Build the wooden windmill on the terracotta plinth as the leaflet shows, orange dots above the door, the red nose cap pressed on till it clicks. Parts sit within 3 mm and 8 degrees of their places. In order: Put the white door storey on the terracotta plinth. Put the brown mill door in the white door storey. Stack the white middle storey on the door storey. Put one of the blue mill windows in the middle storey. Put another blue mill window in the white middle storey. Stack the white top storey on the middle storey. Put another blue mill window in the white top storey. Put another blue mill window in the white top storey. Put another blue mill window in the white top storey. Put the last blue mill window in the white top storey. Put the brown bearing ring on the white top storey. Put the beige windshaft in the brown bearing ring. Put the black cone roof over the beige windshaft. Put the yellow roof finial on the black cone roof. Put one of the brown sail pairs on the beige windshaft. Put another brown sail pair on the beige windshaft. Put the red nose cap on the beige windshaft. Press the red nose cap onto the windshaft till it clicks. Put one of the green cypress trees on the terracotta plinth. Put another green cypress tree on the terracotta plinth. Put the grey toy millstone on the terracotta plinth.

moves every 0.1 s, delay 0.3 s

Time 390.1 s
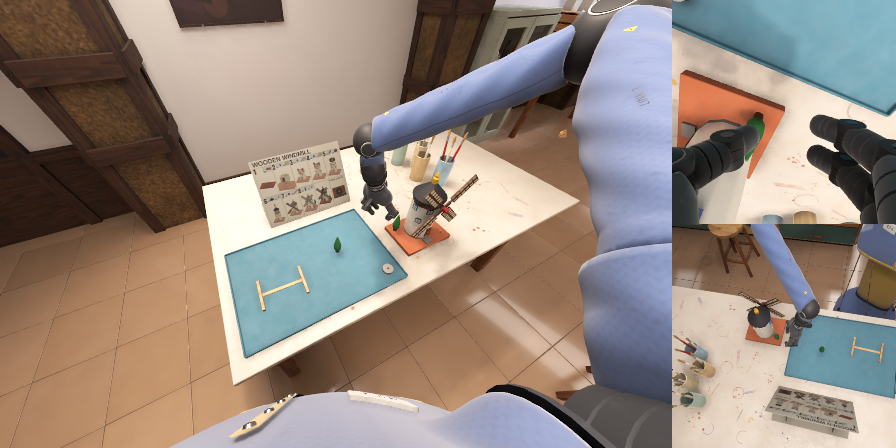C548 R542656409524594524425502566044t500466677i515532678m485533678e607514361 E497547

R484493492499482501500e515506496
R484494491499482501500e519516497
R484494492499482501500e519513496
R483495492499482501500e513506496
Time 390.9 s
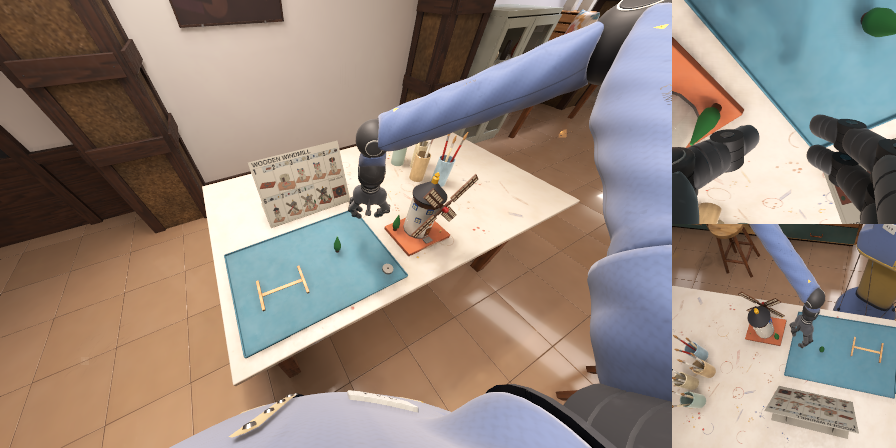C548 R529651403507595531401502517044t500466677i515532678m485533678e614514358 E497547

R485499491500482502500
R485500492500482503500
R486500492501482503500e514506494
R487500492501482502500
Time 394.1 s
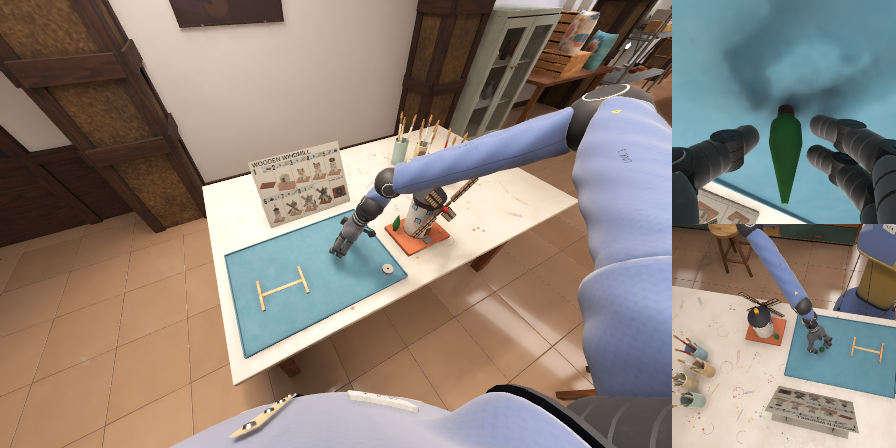C548 R501681388459591511473499404044t500466677i515532678m485533678e627546357 E497547

Rt500506500i500495500m500494500
Ri500495500m500494500
Rt500506500i500495500m500494500
Rt500506500i500495500m500494500
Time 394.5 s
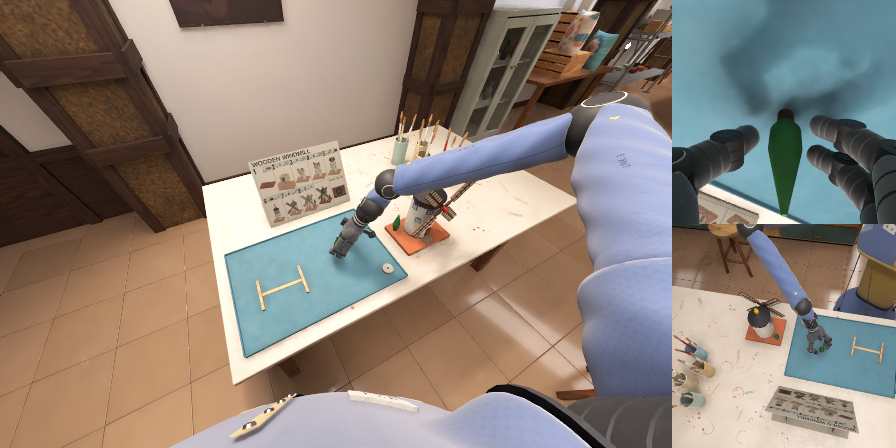C548 R501681388459590511473499404043t500467677i515532678m485532678e628547356 E497547

Rt500506500i500495500m500494500
Rt500506500i500495500m500494500
Rt500502500i500495500m500494500
Rt500500499i500495500m500499499
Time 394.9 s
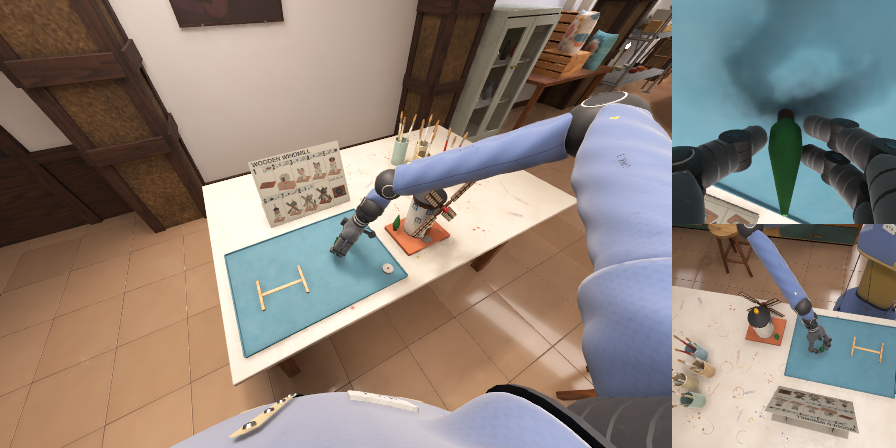C548 R501681388459590511473499404028t500474677i515526678m485525679e628547356 E497547

Rt500505498i500498499m500496498
Rt500510496i500496498m500494497
Rt500513495i500495497m500491497
Rt500510497i500495498m500493498
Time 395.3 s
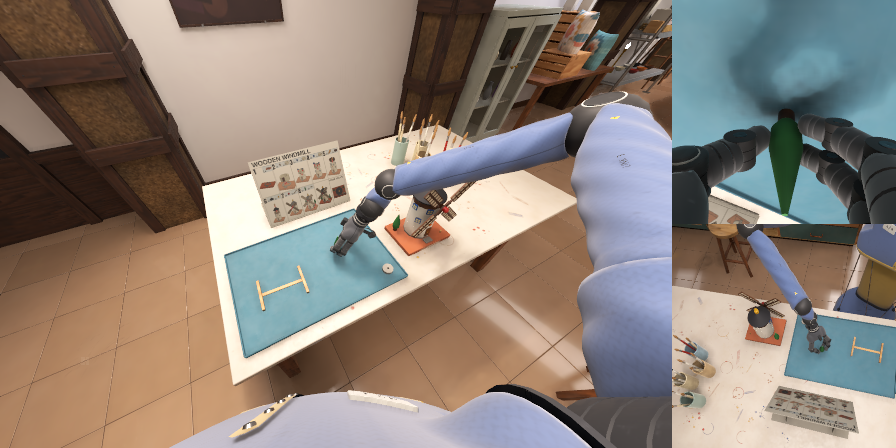C548 R501681388459590511473499404022t500477677i515522678m485521679e628547356 E497547

hold
Rm500492498
Ri500494498
Rt500509497
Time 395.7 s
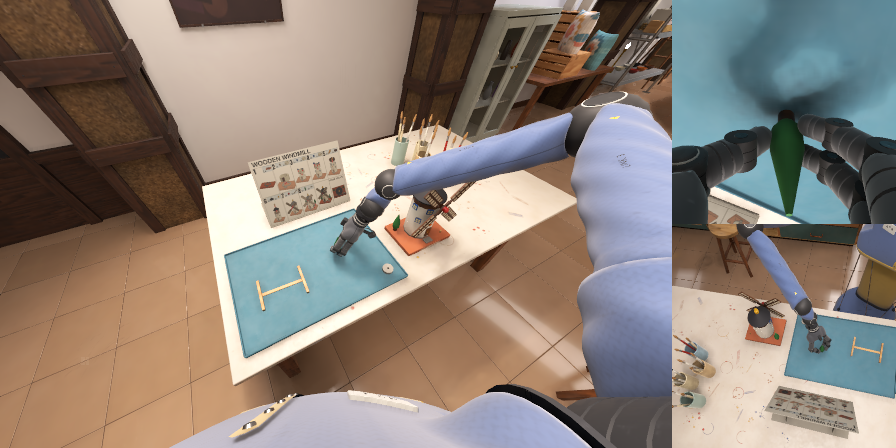C548 R501681388459590511473499404020t500479676i515522678m485521678e628547356 E497547

R499497499t500510497m500491497
R500487499i500493498
R501476501500499499500
R508471509501495499500
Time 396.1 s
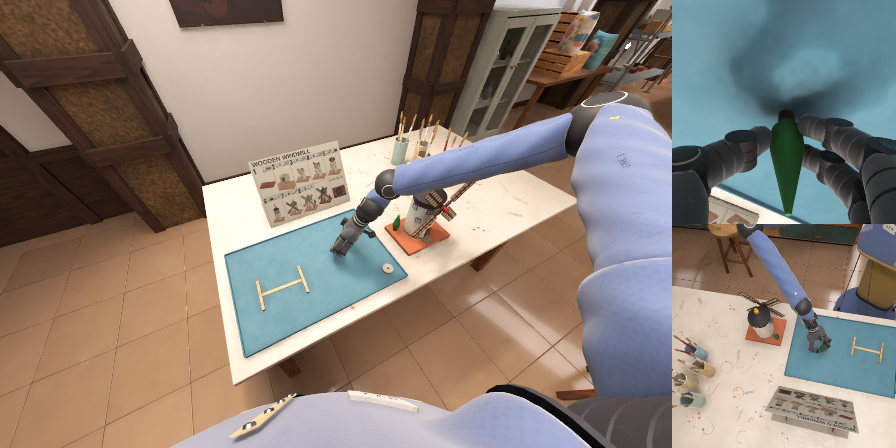C548 R501681388459590511473499404020t500479676i515522678m485521678e628547356 E497547

R517472519501491498500t500511496i500492498m500490497
R526475529502487497500t500512496e507477493
R531479534502484497500e505477494
R533482537502483497500i500492497e504481495
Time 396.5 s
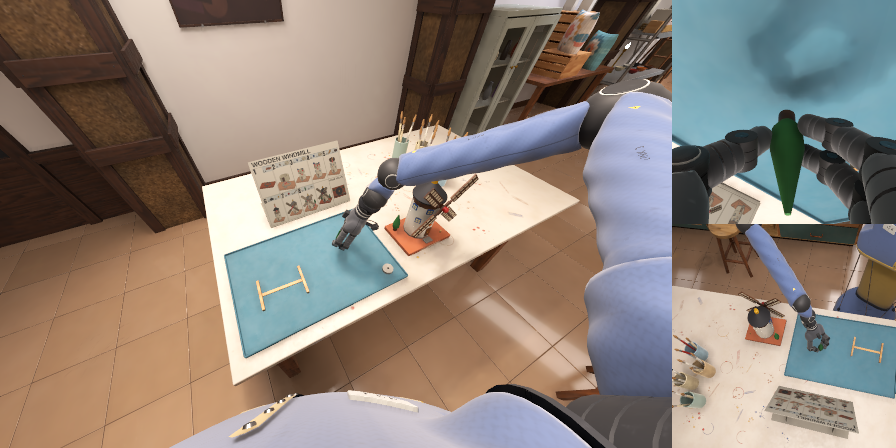C548 R504671391459591510478501402020t500479677i515521678m485521678e630542355 E497547

R534484538502483497500e501484497
R534485538502483497500
R535487538501483497500e496497502
R535488538501484497500e494501504
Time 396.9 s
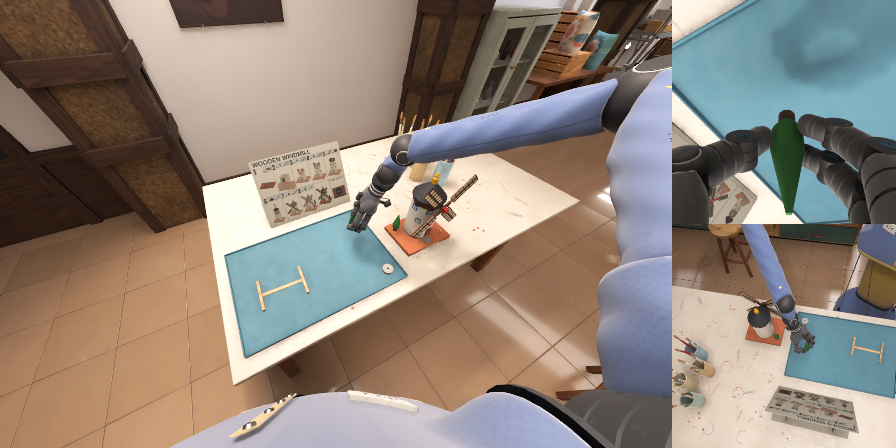C548 R516664404461592504498504400020t500479677i515521678m485521678e633532352 E497547

R536490538501484497500e486497508
R536491538500483497500e481501512
R535492538499484497500e476504515
R537496536498485497500e471509518
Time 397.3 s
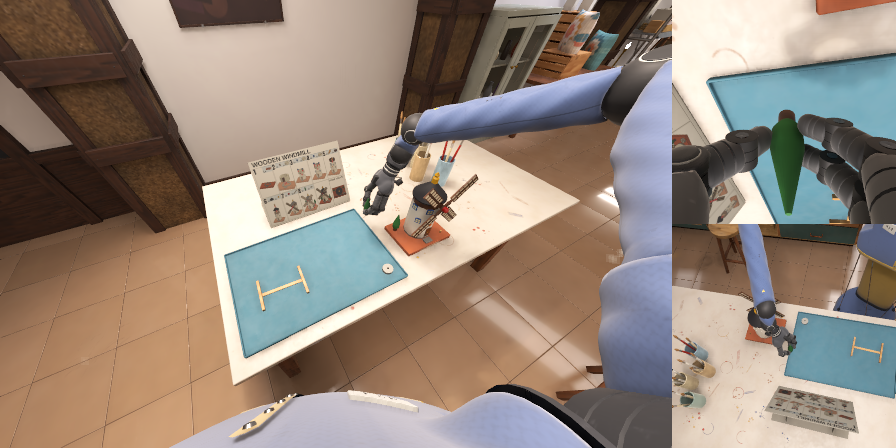C548 R533658423465593495527506404020t500479677i515521678m485521678e632529352 E497547

R539498534498485496500e466512520
R542501531498486496500e462513521
R544502527499486495500e463518520
R546503520501487494500
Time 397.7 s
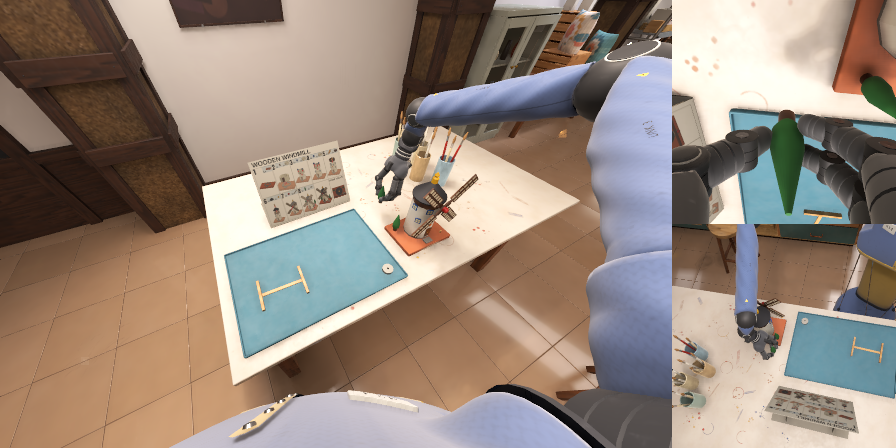C548 R550656440470594485550503413020t500479677i515521678m485521678e623529357 E497547

R548504514501488494500
R550505507502489495500e486512507
R551506501502489496500e497513503
R551510490500490499500
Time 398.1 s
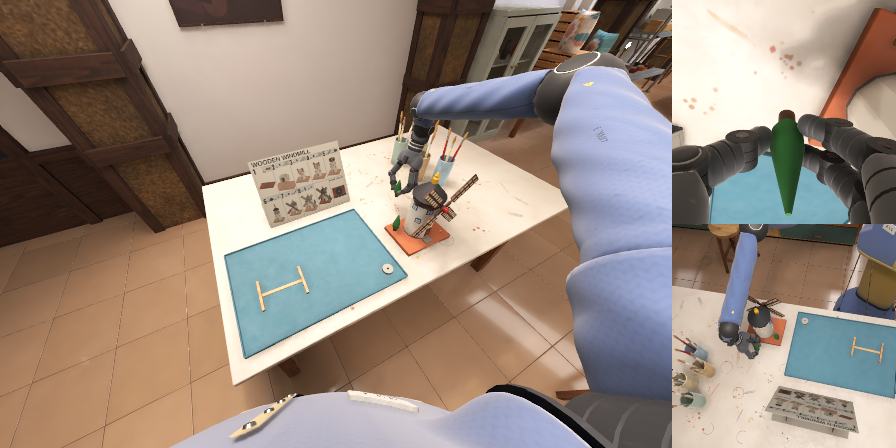C548 R568658450477595480565499424020t500479677i515521678m485521678e611534363 E497547

R546510482498490502500
R538515471494491505500
R528518465492493507500
R514519468493496506500
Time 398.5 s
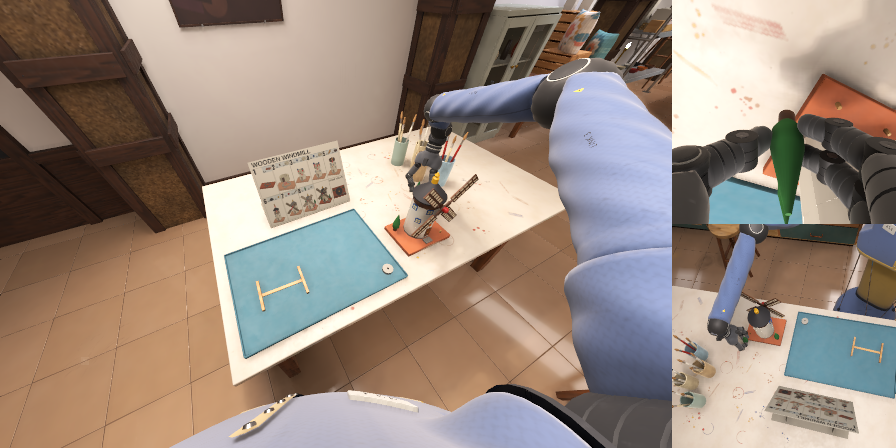C548 R593661450484596477578498437020t500479677i515521678m485521678e611535364 E497547

R504518476495498504500
R499510487497499502500
hold
R498498498
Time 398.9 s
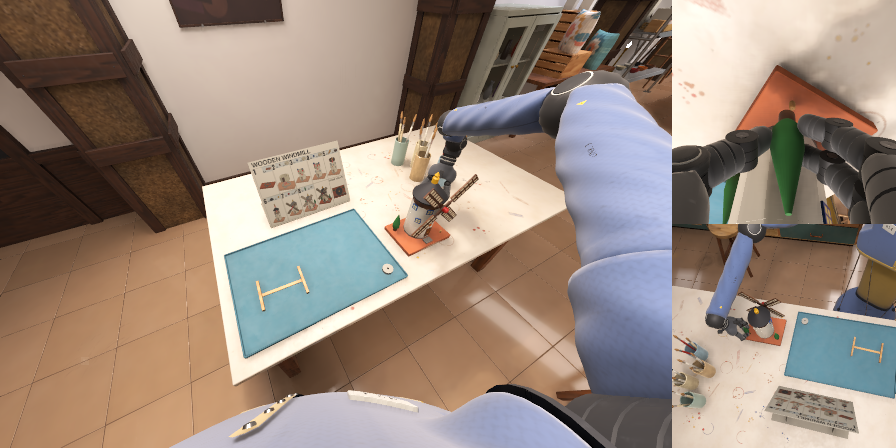C548 R603670437477591467583500444020t500479677i515521678m485521678e616540362 E497547

hold
hold
hold
R500498498
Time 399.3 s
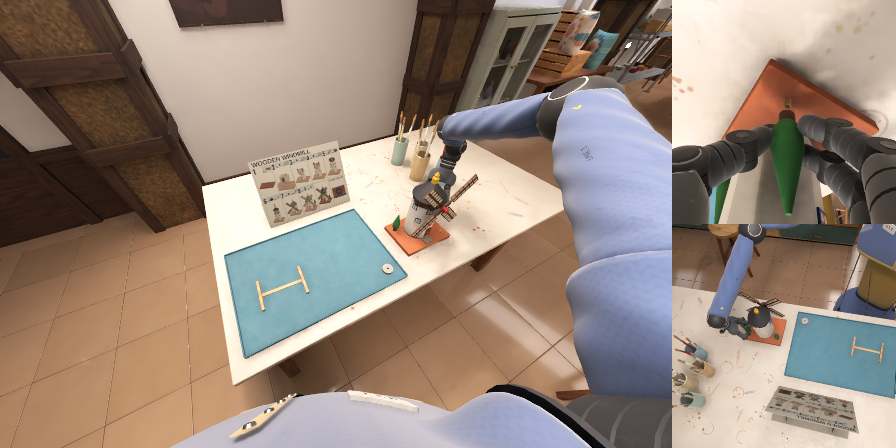C548 R603672435477591465583500445020t500479677i515521678m485521678e617542362 E497547

R500498497
hold
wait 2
R499499499501500499500
R498501499502500498500
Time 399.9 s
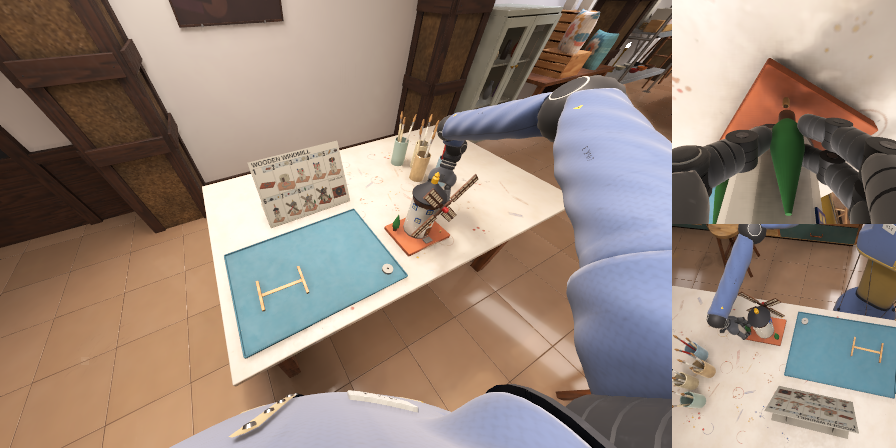C548 R603672435477591465583500445020t500479677i515521678m485521678e617542362 E497547

R498503498502500497500
R499504498502499497500e500509502
R499503499502499498500e502512502
R500503499e499514502
R499503498e494513504
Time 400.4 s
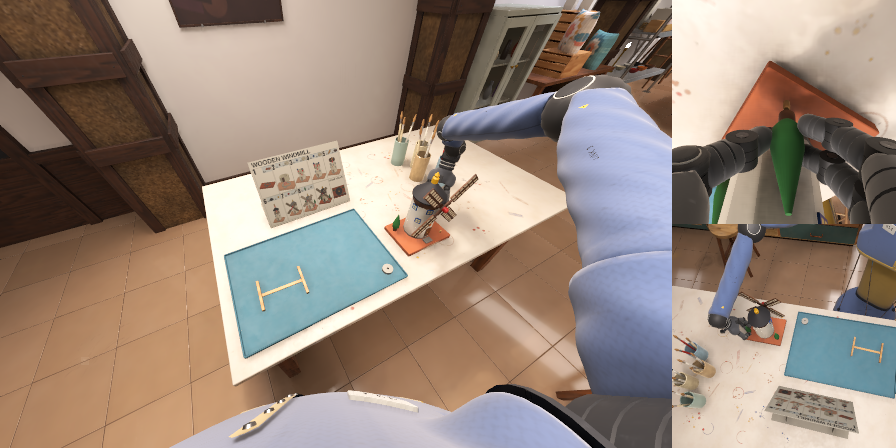C548 R603672435478592466583499445020t500479677i515521678m485521678e618541361 E497547

R498502498
R499501499
R499504498
R499502499
